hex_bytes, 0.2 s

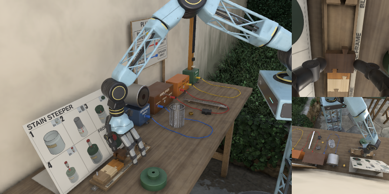R -125 616 844, 2 100 -2, 83 -3 -55, 49, tips 0 -38 175, 30 95 176, 0 35 178, -30 94 176. Camera 690, -1 40 92, 100 3 0

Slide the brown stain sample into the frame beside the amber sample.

8097FD83A800800800C60800800800800800800800800800800800800
